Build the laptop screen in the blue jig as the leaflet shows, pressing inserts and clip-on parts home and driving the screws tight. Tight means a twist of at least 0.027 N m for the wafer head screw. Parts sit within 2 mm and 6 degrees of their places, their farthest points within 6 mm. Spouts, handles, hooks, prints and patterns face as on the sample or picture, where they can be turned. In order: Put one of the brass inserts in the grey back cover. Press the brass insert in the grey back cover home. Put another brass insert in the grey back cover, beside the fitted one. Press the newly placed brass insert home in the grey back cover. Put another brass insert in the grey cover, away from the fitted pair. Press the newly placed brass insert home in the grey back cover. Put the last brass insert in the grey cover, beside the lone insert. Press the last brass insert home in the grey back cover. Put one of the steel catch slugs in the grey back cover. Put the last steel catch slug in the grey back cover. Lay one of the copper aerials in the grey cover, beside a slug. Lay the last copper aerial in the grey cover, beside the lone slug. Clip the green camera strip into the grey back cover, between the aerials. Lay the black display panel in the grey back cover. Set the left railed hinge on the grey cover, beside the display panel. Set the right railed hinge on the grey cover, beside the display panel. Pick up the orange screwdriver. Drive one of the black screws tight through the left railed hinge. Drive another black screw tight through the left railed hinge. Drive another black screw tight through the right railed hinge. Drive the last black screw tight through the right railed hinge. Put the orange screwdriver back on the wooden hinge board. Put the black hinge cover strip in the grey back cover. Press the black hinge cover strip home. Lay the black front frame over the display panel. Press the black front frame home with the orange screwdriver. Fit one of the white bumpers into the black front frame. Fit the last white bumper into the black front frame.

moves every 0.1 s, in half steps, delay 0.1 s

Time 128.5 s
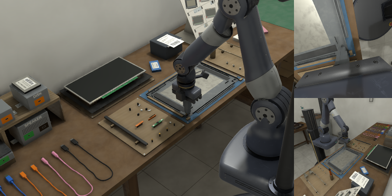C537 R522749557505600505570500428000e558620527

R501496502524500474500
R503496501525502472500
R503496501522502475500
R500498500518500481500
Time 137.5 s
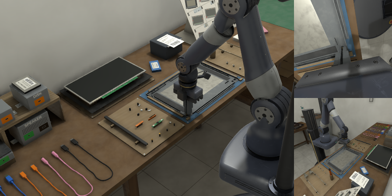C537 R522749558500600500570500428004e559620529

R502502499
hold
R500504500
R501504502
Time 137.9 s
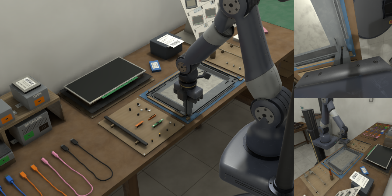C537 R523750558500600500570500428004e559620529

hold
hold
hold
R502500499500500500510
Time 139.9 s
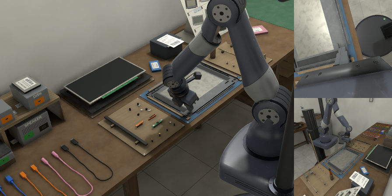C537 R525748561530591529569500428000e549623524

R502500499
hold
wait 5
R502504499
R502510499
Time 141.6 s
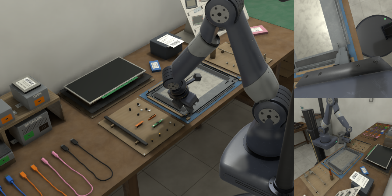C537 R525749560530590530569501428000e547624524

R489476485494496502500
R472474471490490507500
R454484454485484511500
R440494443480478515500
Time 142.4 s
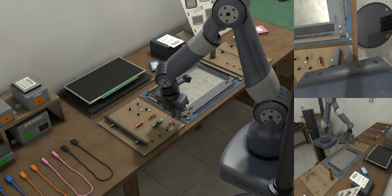C537 R509745544513598516583498444014e551621518

R443500444479478516500
R454500454482480514500
R469504470488488507500
R481508482
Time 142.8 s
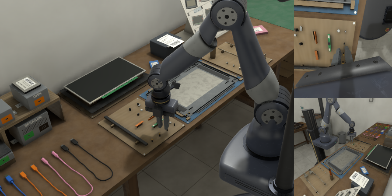C537 R496745531501600502591500459014e549621516

R492506492
hold
hold
hold
hold
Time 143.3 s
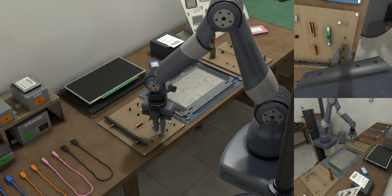C537 R494746529500600500592500460014e547622516

hold
R503508501
R504514500500500500496
hold
R502502499501500502497
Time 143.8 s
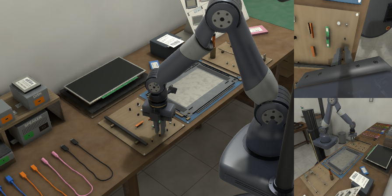C537 R494748529501600500592500460010e545623516

R500500500501500502497
hold
R503498501500500500497
hold
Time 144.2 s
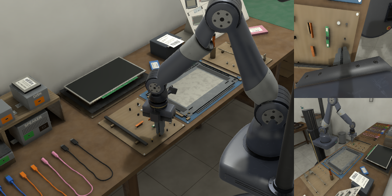C537 R494748529500600500592500460004e545623516

hold
R500500500500500500506
hold
hold
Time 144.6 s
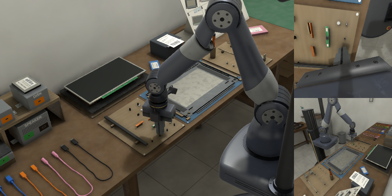C537 R494748529500600500592500460003e545623516

R503498501
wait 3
R502494499
R503488503
R514484512500502500500
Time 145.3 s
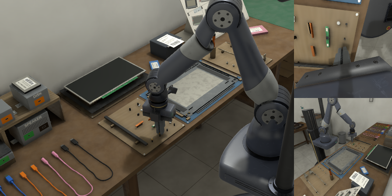C537 R494747529500600500592500460004e546623516

R526488526500504500500
R545494544500506500500
R563498560500508500500
R574498570500510500500
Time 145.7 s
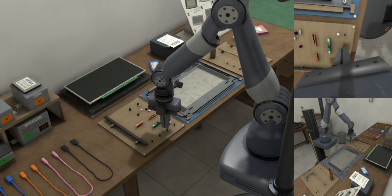C537 R501745536500600500590500457004e550621518

R577498573500510500500
R577500573500510500500
R577500573502510499500
R581500576501510497500
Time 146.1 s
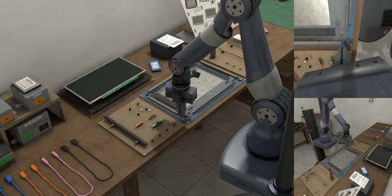C537 R517745552499600499587501450004e559618523

R578500575501510497500
R578500575502510499500
R578500575502510499500
R578500575501510497500
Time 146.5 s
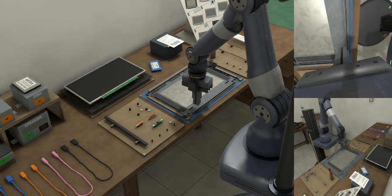C537 R534745568499600500583500444004e566618529

R578500575501510497500
R578500575500510500500
R578500575500510500500
R577498578502510499500
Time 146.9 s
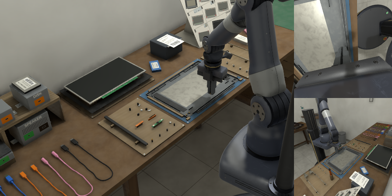C537 R551745584499600499578500437004e572619537

R578500575501510497500
R578500575501510497500
R575500572502510499500
R567500565502510499500
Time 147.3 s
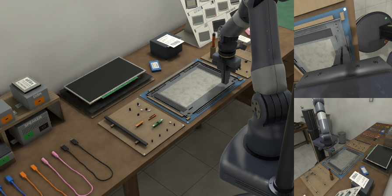C537 R567745601500600500573500432004e578622546

R555504552500508500500
R535512535
R515516515
R504510505501500497500
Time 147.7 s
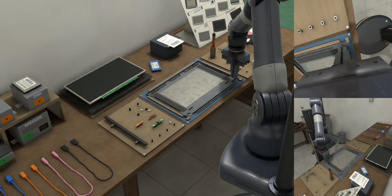C537 R577747611499600500570500428004e583626553

hold
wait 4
R499500498
hold
hold
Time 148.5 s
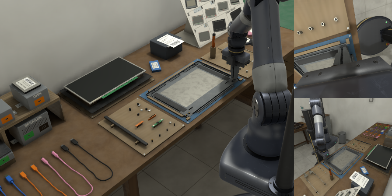C537 R577748611500600500570500428004e583627554

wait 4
R497504497
R495508493
R497508493
R498504496
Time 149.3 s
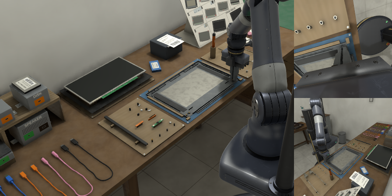C537 R577749610500600500570500428004e582627555

R500504500
hold
hold
hold
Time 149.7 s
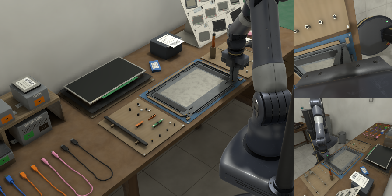C537 R577750610500600500570500428004e582627555

R499500498500500500510
R499500498500500500506
hold
hold
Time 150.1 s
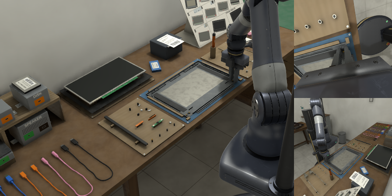C537 R576750610500600500570500428009e582627555

R500498500500500500497
R500494500
R502492499502500499497
R502492499507500495500
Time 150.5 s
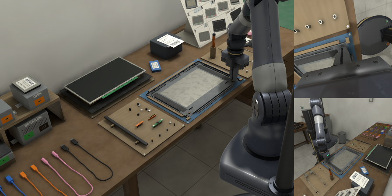C537 R576750610500600500570500428000e582627555

R502494499512500488500
R502496499518502481500
R502496499524502474500
R501496502527500471500
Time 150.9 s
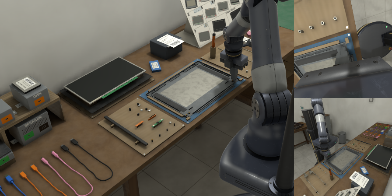C537 R577749610511599510569500428000e580625552

R500496500526500474500
R500496500522500480500
R501496502515500485500
R501498502509500492500
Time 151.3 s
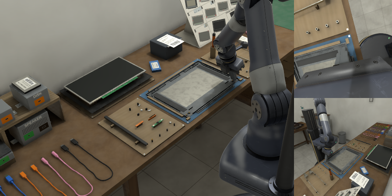C537 R577748610527592527569501428000e575624548

R500500500503500497500
hold
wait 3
R502500499
R504500498
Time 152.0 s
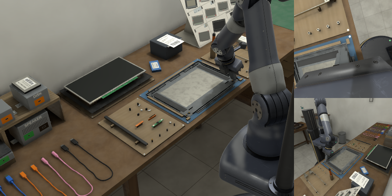C537 R577748611530591529569500428000e573624548

hold
hold
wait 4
R499504498
R499508498
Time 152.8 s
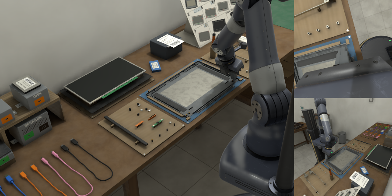C537 R577748610530591529569500428000e574624548

R500510500
R500510500
R500512500
R500516500
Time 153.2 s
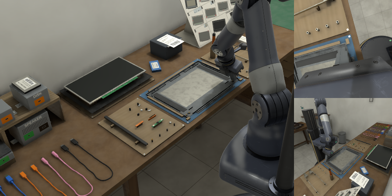C537 R577749610530591530569501428000e573625549

hold
hold
hold
hold
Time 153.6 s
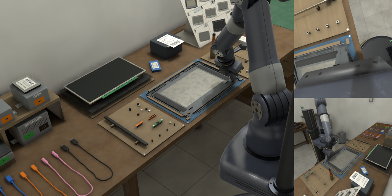C537 R577749610530591530569501428000e573625550

R500498496
R494486492498500501514
R475480474496498502500
R454484454495494504500
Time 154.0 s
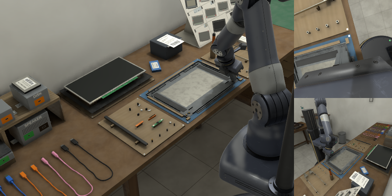C537 R576748610530591529569500428003e573624548

R435492436492492506500
R424498426490490507500
R420498421490490507500
R420498421492490508500
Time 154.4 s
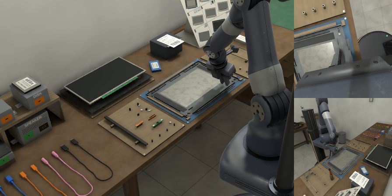C537 R563746597525593526573499432014e570621540

R419498419491490508500
R420498421490490507500
R418498422490490507500
R420500421490492507500
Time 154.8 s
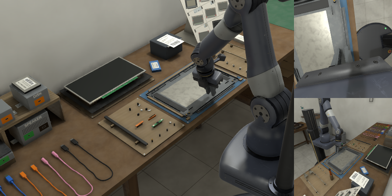C537 R546746580519596522578498438014e565619531

R420500421491492508500
R417498420491490508500
R418498422488490507500
R418498422488490507500
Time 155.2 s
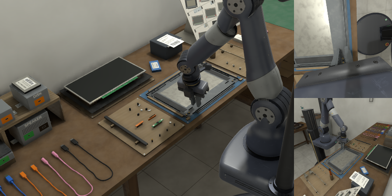C537 R529745562514598517582498443014e560618525

R421498423491490508500
R418498422491490508500
R420498421490490507500
R420498421490490507500
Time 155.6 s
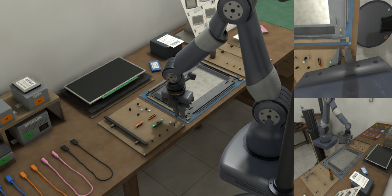C537 R512745545508599511587499450014e554619519

R418498422489492509500
R419498424489492509500
R429498433490490507500
R440498443492492506500
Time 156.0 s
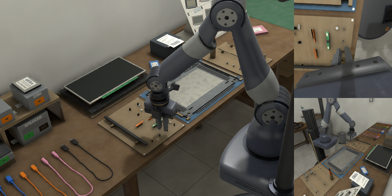C537 R495745528503600504590499456014e547622514

R460504463495496504500
R478508479
R492506492
hold
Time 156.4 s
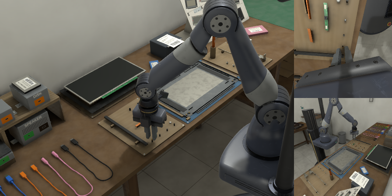C537 R486746519500600501592500460014e542624512

hold
hold
hold
R501498502
hold
R501498502
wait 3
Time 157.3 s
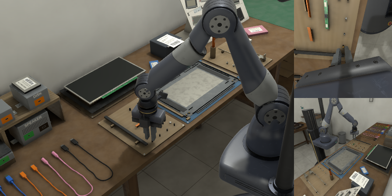C537 R485746519500600500592500460014e542624512

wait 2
R504508500
R506514499498500501496
R504510500
hold
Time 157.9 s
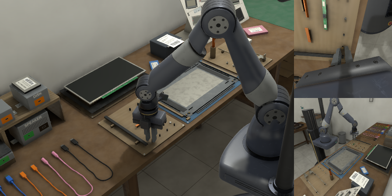C537 R486748519500600500592500460014e541625512

hold
hold
hold
R502500499500500500497
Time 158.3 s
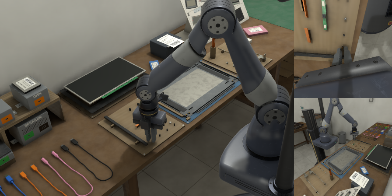C537 R486748519500600500592500460010e541625512

hold
R501498502500500500497
R501498502
hold
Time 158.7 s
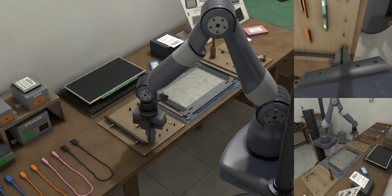C537 R486748519500600500592500460003e541625512

R503500501501500502506
hold
hold
R500498500
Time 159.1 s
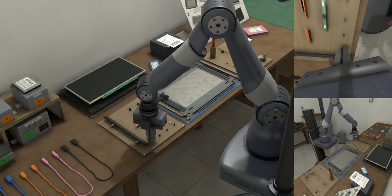C537 R486748519499600500592501460004e541625512

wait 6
R500500500
hold
hold
R500492500
R503486501
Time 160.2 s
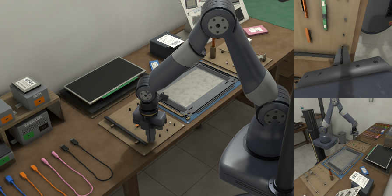C537 R486748519500600500591500460004e541625512

R514486512500500500500
R529490527499502498500
R549492547500506500500
R564496562500508500500
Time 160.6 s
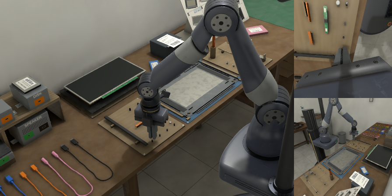C537 R488746522500600500591500459004e544623513

R572498571500508500500
R576500576502510499500
R578500575502510499500
R578500575502508499500
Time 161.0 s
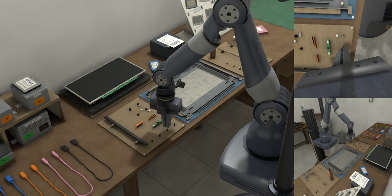C537 R503745536499600500588500453004e552620518

R578500575500508500500
R579498577500510500500
R578500575501510497500
R579500577501510497500
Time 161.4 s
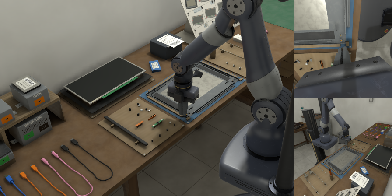C537 R519745553499600499585501447004e561618524

R579500577502508499500
R579500577502508499500
R577500578501510497500
R576500576501510497500
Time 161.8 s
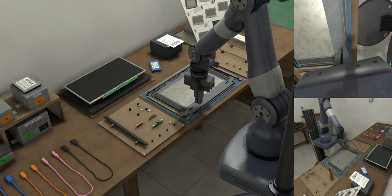C537 R536745569499600500581501441004e567618531

R576498576502508499500
R579500577502508499500
R578500580501510497500
R578500580499510498500
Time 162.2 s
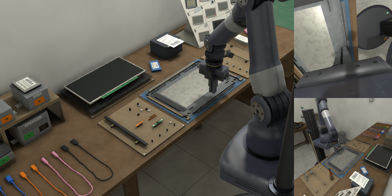C537 R552745586499600500577501436004e573619538

R576500576500508500500
R576500574502508499500
R569500568502508499500
R556502554501508497500
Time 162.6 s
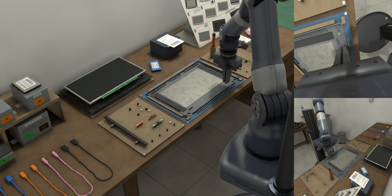C537 R569745603499600500572500431004e579623548

R534510533
R515516515
R504512505500500500500
hold
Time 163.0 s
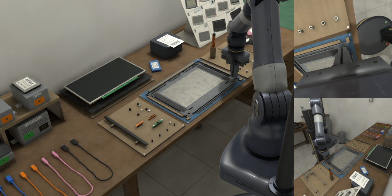C537 R577747611500600500570500428004e582626554

hold
hold
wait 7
R501504497
R501508497
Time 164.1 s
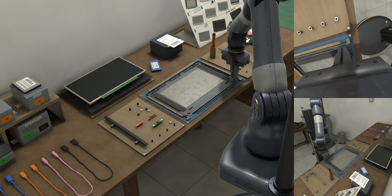C537 R577748611500600500570500428004e582627554

R501508497
R501506497
hold
R499502498
